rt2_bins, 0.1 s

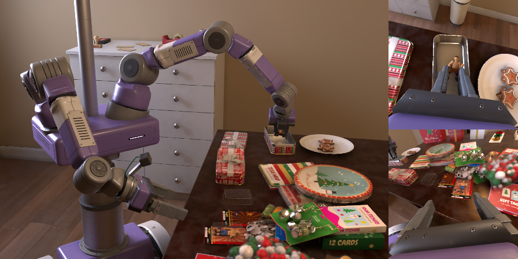R 628 -45 855, 23 84 -49, 96 -26 0, 94. L 321 622 814, -41 40 -82, 69 72 0, 26. Camera 1466 -550 1409, -78 52 -34, 56 83 0

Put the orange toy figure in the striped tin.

0 128 128 128 128 128 128 0 128 128 123 128 128 128 198
